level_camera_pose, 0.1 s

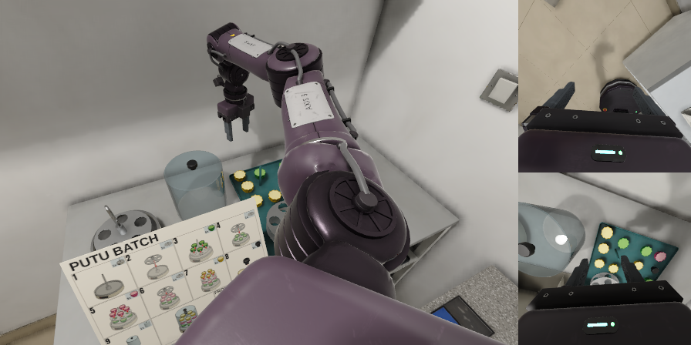R -69 498 689, -1 100 1, 69 0 72, 60. L -546 652 -111, 0 100 0, 40 0 92, 110. Base. Head -66 45. Camera 749, 0 71 71, 100 0 0
R483625422499600501569500572060 L364663222500600500540500592110 B500500500 E500500

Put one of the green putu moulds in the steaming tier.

R493631427500600500573500568060
